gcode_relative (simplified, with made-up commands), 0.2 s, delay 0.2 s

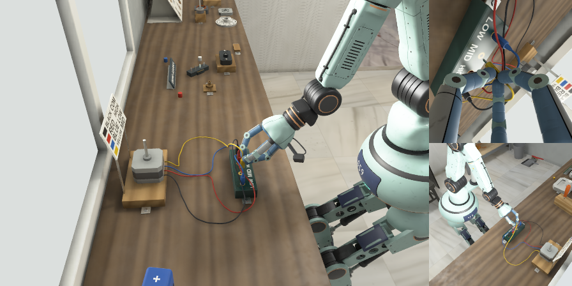R 450 71 92, 75 9 -66, 65 9 75, 4, tips 0 -16 147, 7 1 142, -7 0 142. Base. Camera 595 759 723, -7 -77 -64, -100 9 0

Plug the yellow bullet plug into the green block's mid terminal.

G91 G1 X0.2 Y0.2 Z-6.6 A0.1 B-0.2 C0.0 S3.0
